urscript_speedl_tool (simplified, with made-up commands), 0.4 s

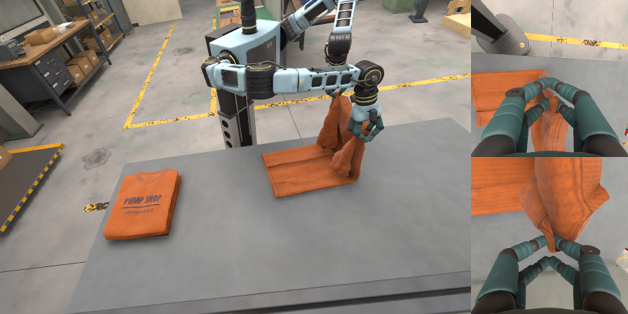R 379 552 582, 19 97 -15, 98 -17 11, 0, tips 18 -9 128, 19 7 128, -19 5 128, -19 -5 127. L 351 530 848, 15 97 19, 98 -17 11, 0, tips 19 3 131, 19 -6 133, -19 -5 131, -19 12 132. Base. Camera 1635, -10 71 70, 99 13 0

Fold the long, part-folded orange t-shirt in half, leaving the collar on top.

right: speedl(in_tool([0.004, -0.016, 0.011, 0.00, 0.00, 0.00]), a=5)
right: rq_move(255)
right: set_thumb([0.000, 0.000, 0.000])
right: set_index([0.000, 0.000, 0.000])
right: set_middle([0.000, 0.000, 0.000])
right: set_ring([0.000, 0.000, 0.000])
left: speedl(in_tool([-0.001, -0.019, 0.014, 0.00, 0.00, 0.00]), a=5)
left: rq_move(255)
left: set_thumb([0.000, 0.000, 0.000])
left: set_index([0.000, 0.000, 0.000])
left: set_middle([0.000, 0.000, 0.000])
left: set_ring([0.000, 0.000, 0.000])
set_base([0.000, 0.000, 0.000])
